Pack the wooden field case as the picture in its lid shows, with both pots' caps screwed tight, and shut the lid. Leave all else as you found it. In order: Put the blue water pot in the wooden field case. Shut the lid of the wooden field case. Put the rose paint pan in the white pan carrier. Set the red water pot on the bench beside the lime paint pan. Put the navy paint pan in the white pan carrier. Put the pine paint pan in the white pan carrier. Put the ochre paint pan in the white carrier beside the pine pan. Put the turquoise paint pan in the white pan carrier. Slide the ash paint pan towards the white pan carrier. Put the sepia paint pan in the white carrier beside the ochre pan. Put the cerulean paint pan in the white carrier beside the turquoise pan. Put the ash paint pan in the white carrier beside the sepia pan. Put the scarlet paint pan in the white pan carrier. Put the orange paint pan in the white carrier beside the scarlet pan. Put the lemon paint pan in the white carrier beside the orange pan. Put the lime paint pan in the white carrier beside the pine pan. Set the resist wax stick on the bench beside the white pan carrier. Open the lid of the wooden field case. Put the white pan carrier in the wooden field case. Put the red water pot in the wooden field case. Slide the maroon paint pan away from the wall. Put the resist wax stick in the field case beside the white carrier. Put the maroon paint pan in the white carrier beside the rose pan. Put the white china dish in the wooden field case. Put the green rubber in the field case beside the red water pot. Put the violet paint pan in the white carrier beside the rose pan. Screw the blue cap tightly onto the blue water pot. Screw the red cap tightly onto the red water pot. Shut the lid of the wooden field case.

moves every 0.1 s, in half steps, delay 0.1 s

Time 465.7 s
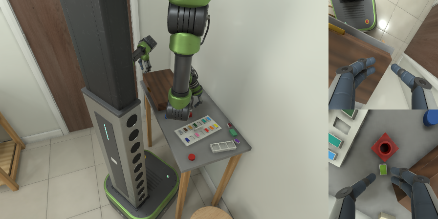C543 R550714490495600502405495532031t500475645i512524647m488524647e520649410 L470697565500600500435500576034t500526645i512475646m488475647e432649481

R499534498t500511500i500488500m500489500
R499522498t500503499i500498499m500497499
Rt500502500i500498500m500498500
R499504498t500501500i500499500m500499500
Rt500505499i500496499m500496499
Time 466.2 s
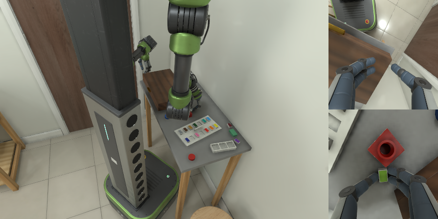C543 R550720490495600502405495532019t500481645i512518646m488518647e520649411 L470696565500600500435500576034t500526645i512475646m488475647e432648481

Rt500508498i500494499m500494499
Rt500508497i500493498m500493498
hold
hold
R499474498
